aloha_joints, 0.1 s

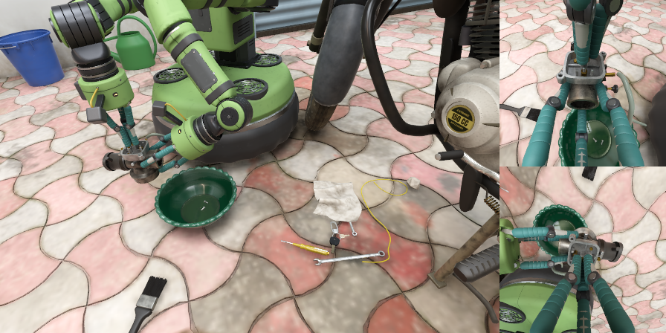R joints 85 -13 -73 47 -106 98 -11, 527 106 304, -1 3 -100, 93 -36 -2, 6. L joints 103 -19 140 104 -60 -97 55, 512 138 243, 39 -78 -49, -67 -60 43, 46. Torso joints 55. Camera 832 584 631, -65 -39 -65, -46 89 -7
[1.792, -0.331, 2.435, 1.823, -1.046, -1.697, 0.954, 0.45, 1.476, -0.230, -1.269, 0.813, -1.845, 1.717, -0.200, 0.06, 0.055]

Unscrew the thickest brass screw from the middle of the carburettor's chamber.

[1.792, -0.327, 2.436, 1.823, -1.045, -1.703, 0.954, 0.36, 1.488, -0.226, -1.295, 0.815, -1.817, 1.705, -0.597, 0.00, 0.056]
